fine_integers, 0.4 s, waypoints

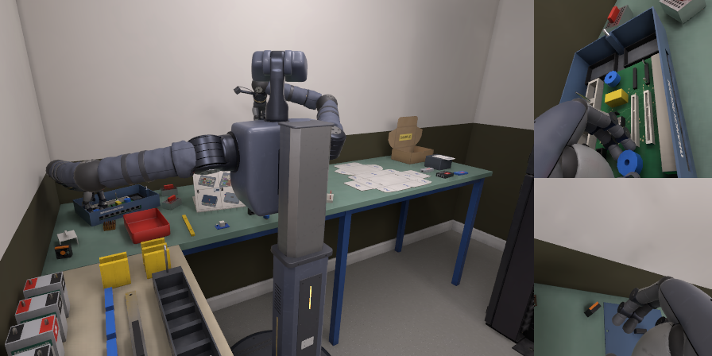R 561 -179 328, 0 1 -100, 88 -47 0, 29, tips 15 25 124, 24 69 125, 7 69 125, -10 40 66, -21 39 60. L 533 557 40, 0 -1 -100, -67 74 0, 20, tips 14 -29 124, 24 -64 125, 6 -63 125, -10 -40 58, -22 -40 53. Base. Camera -792 479 547, 84 -44 -31, -46 -89 1
56098,-17918,32828,-26907,-16106,-42,2933,1539,2492,12411,2350,6943,12550,656,6907,12518,-988,4047,6640,-2123,3895,5973,53323,55686,4027,11253,-29310,89,1963,1438,-2882,12370,2402,-6396,12508,560,-6294,12500,-964,-3994,5786,-2161,-3958,5303,0,0,0

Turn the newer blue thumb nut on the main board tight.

56047,-17978,32840,-26904,-16105,-53,2931,1561,2541,12408,2403,6896,12495,653,6911,12515,-991,4053,6638,-2101,3887,5977,53266,55725,4044,17749,-25908,-2,2553,1538,-2682,12370,2407,-6678,12505,560,-6694,12500,-983,-3997,5818,-2141,-3935,5339,1,-1,0
